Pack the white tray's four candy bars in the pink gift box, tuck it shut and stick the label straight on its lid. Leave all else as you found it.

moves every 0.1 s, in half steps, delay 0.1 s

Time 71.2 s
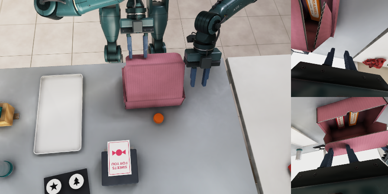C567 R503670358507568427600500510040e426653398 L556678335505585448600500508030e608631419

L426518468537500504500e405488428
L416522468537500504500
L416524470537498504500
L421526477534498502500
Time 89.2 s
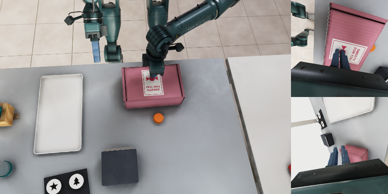C567 R467674355508564424493576564012e391617401 L518695356500600496510496401006e578634402

L498514502
hold
hold
hold
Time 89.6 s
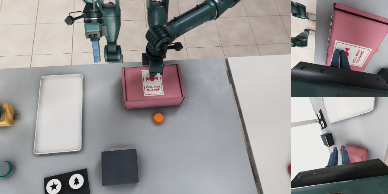C567 R467674355508564424493577564012e391617401 L518696356500600496511496401006e578634402

hold
R500500500500500500540 L498492500500500500540
R500500500500500500540 L500470502500500500540
R500500500500500500540 L512434501500500500540
R500500500500500500540 L530412502502500500540
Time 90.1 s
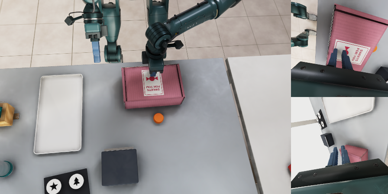C567 R467675355508564424493576564012e391617401 L518692356501600496511496401020e579633402

R500500500500500500540 L559410503500500500540
R500500500500500500540 L582426509500500500540e571458522
R500500500500500500540 L594440509500500500540
R500500500500500500540 L594448509502500500540
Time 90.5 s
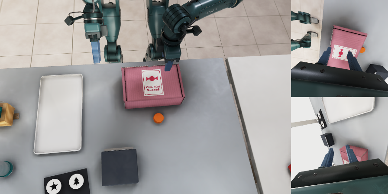C567 R467674355508564424493577564048e391617401 L534674358500600496511496401060e593623406

R500502500500500500540 L573462508502500500540
R500500500500500500540 L549474504500500500540
R500500500500500500540 L522488501
R500500500500500500535
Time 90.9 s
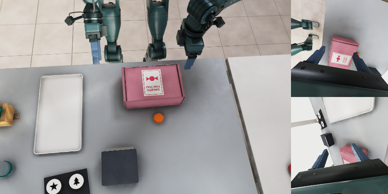C567 R467674355508564424493577564084e391617401 L545667359500600496511496401096e601620410

L500500500
hold
hold
hold
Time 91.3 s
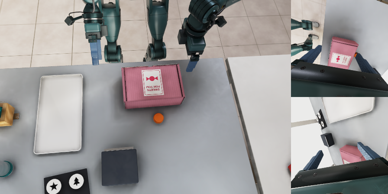C567 R467675355508564424493577564110e391617401 L545667359500600496511496401109e601620410

hold
hold
hold
hold
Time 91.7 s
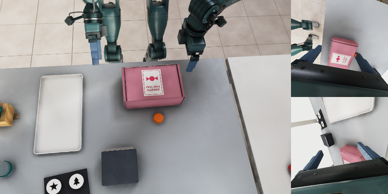C567 R467675355508564424493576564110e391617401 L545667359500600496511496401109e601620410

hold
hold
hold
hold
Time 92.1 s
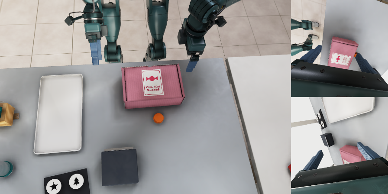C567 R467675355508564424493576564110e391617401 L545667359500600496511496401109e601620410

done
